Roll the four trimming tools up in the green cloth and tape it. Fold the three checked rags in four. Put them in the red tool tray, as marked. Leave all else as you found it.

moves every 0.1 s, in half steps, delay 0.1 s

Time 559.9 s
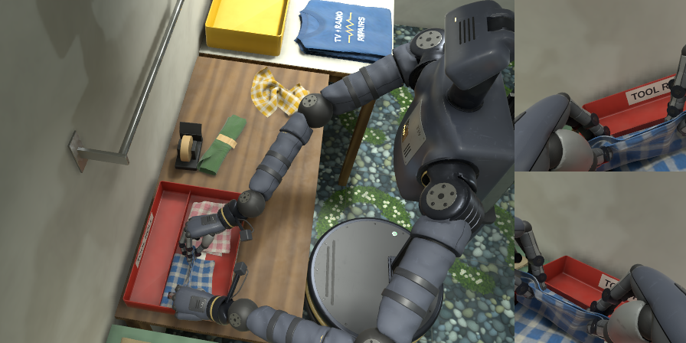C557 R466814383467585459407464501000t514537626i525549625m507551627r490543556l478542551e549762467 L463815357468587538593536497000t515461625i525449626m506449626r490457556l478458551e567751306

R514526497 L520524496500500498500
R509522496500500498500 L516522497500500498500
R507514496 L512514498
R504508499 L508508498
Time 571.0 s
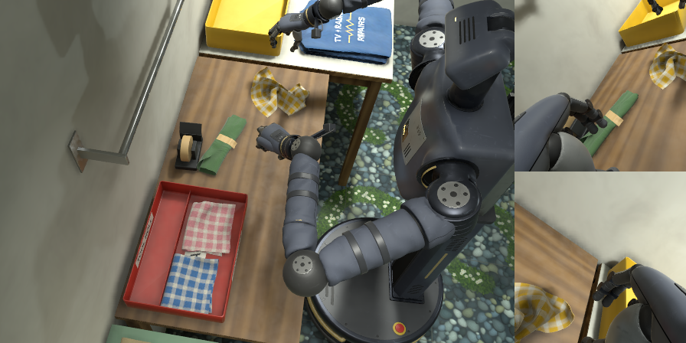C557 R531790561488599506405487528046t515516625i524577626m507577625r490540566l479539560e636721566 L521785454493598521562521424051t515486624i524420626m506420625r490460566l479461559e533743344

R485510507501532496500
R485512507501532496500
R487514507501532496500
R487514507501532496500
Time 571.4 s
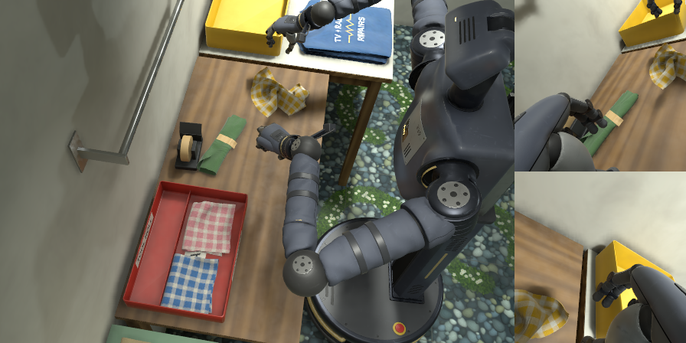C557 R528793563493599509415490552044t515517625i524576626m507576625r490540566l479539560e626725567 L521785454493598521562521424051t515486624i524420626m506420625r490460566l479461559e533743344

R485514505499532496500
R485514505499532496500
R485512507499532496500t500501500
R483512508497532496500
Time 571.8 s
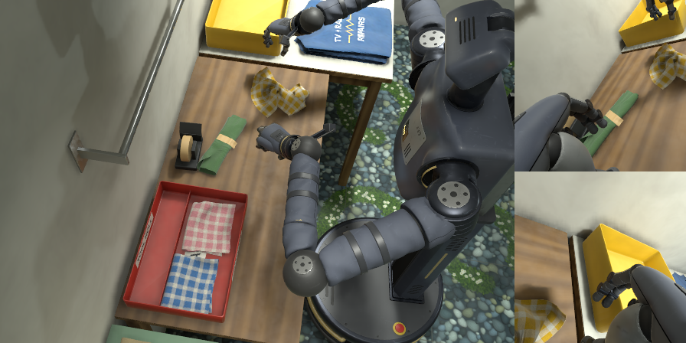C557 R525796564498600510427492568044t515517625i524576626m507576625r490540566l479539560e619727568 L521785454493598521562521424051t515486624i524420626m506420625r490460566l479461559e533743344

R483512506497532496500
R483514506499532494500e448508494
R483516508499532494500i500499500m500499500
R483516508497530496500
